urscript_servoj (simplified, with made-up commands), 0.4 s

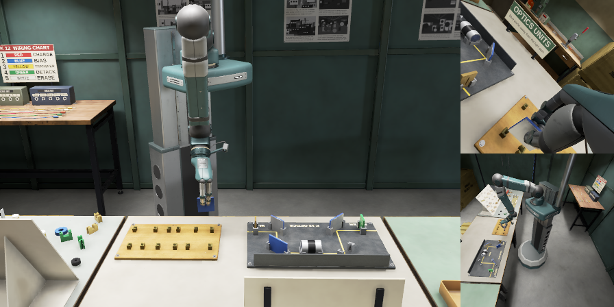R joints 35 72 130 -63 -2, 366 -197 112, 5 -6 -100, 83 -55 7, 2, tips 15 37 124, 21 54 125, 4 54 125. Torso joints 862. Base. Camera 1389 -855 728, -75 56 -35, 60 80 -2
servoj([0.6095, 1.2555, 2.2679, -1.0989, -0.0371])
rq_move(250)
set_thumb([0.015, 0.037, 0.124])
set_index([0.021, 0.054, 0.125])
set_middle([0.004, 0.054, 0.125])
set_torso([0.862])
set_base([0.000, 0.000, 0.0000])

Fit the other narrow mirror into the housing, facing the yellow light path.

servoj([0.4619, 1.1774, 2.2342, -0.9796, -0.0455])
rq_move(255)
set_thumb([0.016, 0.044, 0.122])
set_index([0.021, 0.049, 0.123])
set_middle([0.005, 0.052, 0.124])
set_base([0.000, 0.000, 0.0001])
